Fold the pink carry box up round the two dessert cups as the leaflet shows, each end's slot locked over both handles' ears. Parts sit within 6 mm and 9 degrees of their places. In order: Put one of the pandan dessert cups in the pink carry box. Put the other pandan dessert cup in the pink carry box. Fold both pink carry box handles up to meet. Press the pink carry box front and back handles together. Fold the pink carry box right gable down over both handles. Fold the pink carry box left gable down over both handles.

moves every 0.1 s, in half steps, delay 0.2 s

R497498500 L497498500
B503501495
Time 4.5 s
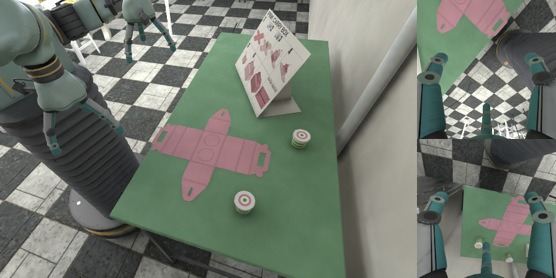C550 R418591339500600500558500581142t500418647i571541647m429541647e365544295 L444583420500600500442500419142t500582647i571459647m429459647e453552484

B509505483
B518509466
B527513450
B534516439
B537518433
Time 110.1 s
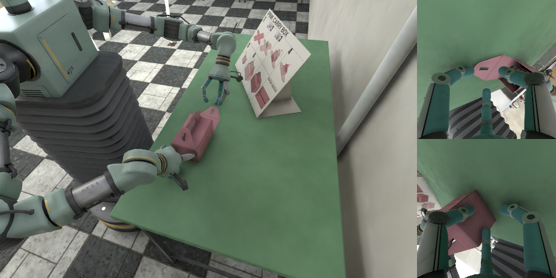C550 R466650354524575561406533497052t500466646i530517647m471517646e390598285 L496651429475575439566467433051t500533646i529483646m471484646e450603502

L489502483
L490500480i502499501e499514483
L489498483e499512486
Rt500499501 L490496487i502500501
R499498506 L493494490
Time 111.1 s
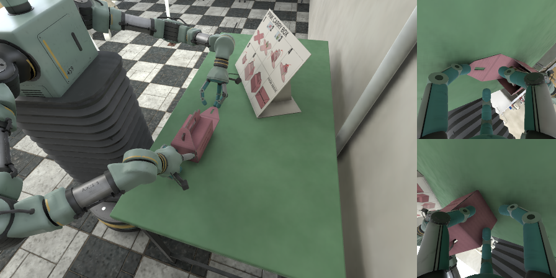C550 R466649354525575561406533497050t500468646i530517647m471517646e390598285 L494649425476576440566468433056t500533646i536479648m471484646e450604501

Rm498500500 L492468486i488507498
Rt500495501 L489468483i487508498
Rt500495501 L490470480i487509497
Rt500495501m497500501 L489472479i487509497
L487478477i488509497
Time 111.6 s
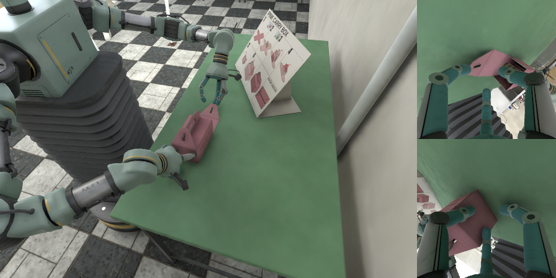C550 R466649354525575561406533498051t500467646i530517647m472517646e390598284 L494644424476576440566468433054t500533646i534480647m471484646e451602501

Rt500495501 L488486481i492506499
L494498495i498503501
L500510510i503500502
Rt500496501m497501500 L508516527i506498503
Rt500501500m499501500 L512518539i506496502
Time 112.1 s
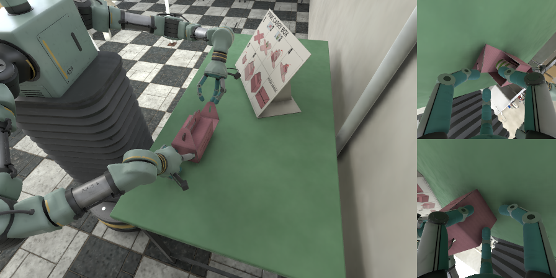C550 R466650354524575561406533497054t500463647i530517647m470517647e390598285 L492641421475576439566467433044t500533646i521489645m471484646e451601500

Rt500502500m500500499 L513526540i506495501
Rt500503500m501500500 L508536534
L505540524
Rt500501499m501500500 L503538513i502499500
L498526501
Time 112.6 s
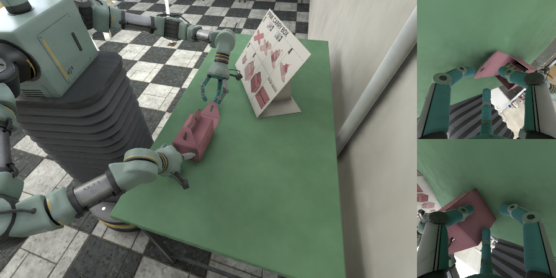C550 R466649355524575561406533497053t500465647i530517647m470517647e390598285 L495647427475575439566467433050t500533646i528484646m471484646e450602502

L494514492
L491502484
L490498480
L489494479
L489490479i501499501
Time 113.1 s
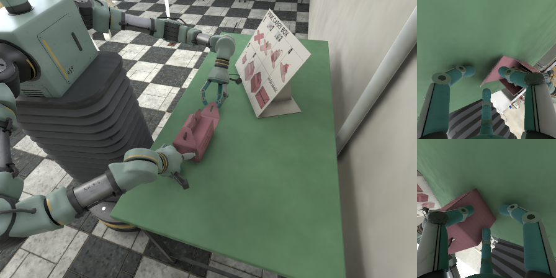C550 R466649355524575561406533497052t500466646i530517647m470517647e390598285 L495651426475575439566467433050t500533646i529484646m471484646e450604501

L489476483
L492460486
L492438486
L489420479
L483408465
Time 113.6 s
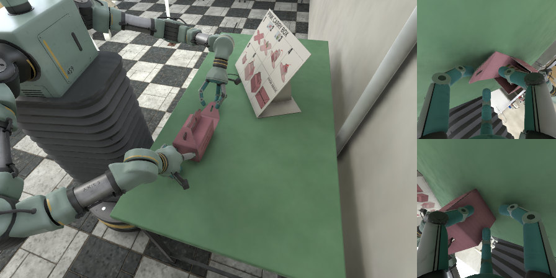C550 R466650355524575561406533497052t500466646i530517647m470517647e390598285 L493646422475575439566467433051t500533646i530483647m471484646e451603501

L478404451
L473410438
L470418428e520478454
L466434420i499501499e517486449
L466446420
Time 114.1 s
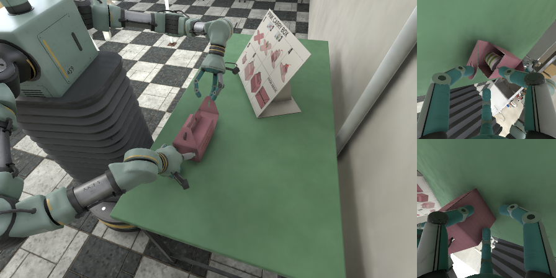C550 R466650355524575561406533497052t500466646i530517647m470517647e390598285 L489627411476576439566467433051t500533646i530483647m471484646e454596497

L468462426
L472474433
L475484444
L478490454
L481494462
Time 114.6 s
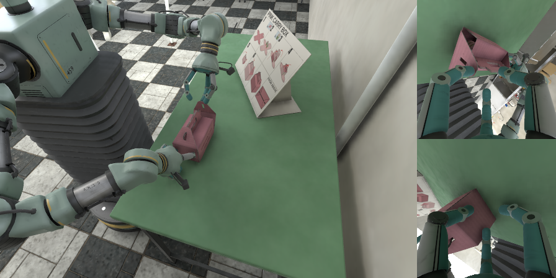C550 R466650355524575561406533497052t500466646i530517647m470517647e390598285 L483619396475576439566467433051t500533646i529483646m471484646e457594487

L484498469
L486498475
L489500479i499500500
Rt500500501 L489502479
Rt500499501 L489504479i497501501
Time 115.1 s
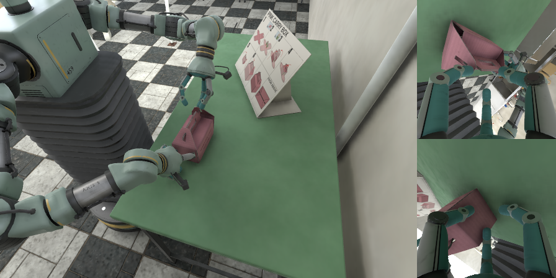C550 R466650354524575561406533497051t500467646i530517647m471518646e390598285 L480619389476576440567468433053t500533646i532482646m471484646e458593482

L489506483i495503501
Rm498498500 L489506486
Rt500497501m498497500 L489508486i492506500
L489508486
Rt500496502m497496501 L489508486i490507500
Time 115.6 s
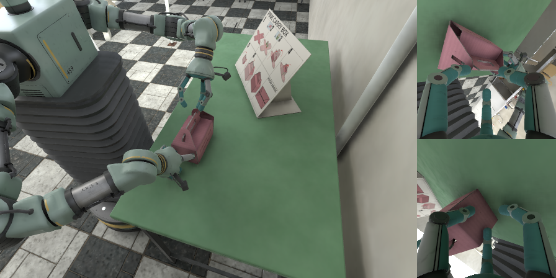C550 R466649353525575561406533498050t500468646i530517647m472519646e390598284 L480619388477577440567468433055t500533646i534479646m471484646e458593481

Li490508500
Rt500495502m496496501 Li489509500
Li488509500
Li488509499
Rt500494502m495495501 Li488509499
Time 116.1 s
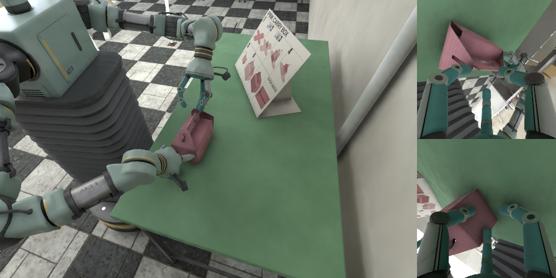C550 R466649353525576561406533498050t500468646i530517647m472518647e390598284 L480619388477577441567468433054t500533646i533480647m471484646e458593480

Li488509499
Rt500493501m494495500 Li489509500
hold
Rt500492501m493495500 Li493507500
Rt500492502 Li496505501
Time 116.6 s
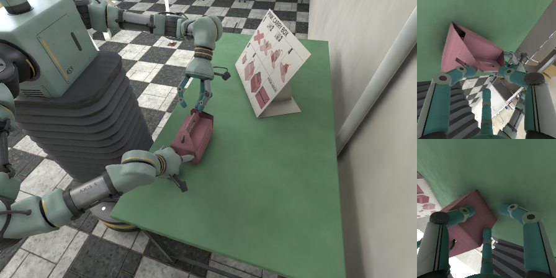C550 R466649353525576561406533498050t500468646i530517647m473518646e389598284 L480618387477577441567468433048t500533646i525485645m471484646e458593480

Rm493494501 Li498504501
Rt500492502m492494501 Li500503502
R503498508502494499500t500491502 L488508484494498502500i501502502
R506498491502488499500 L486506478494492502500i502502503
R506496488500488500500m492494501 L485506474494492502500i503501503
R506496495t500492503m492495501 L487508473
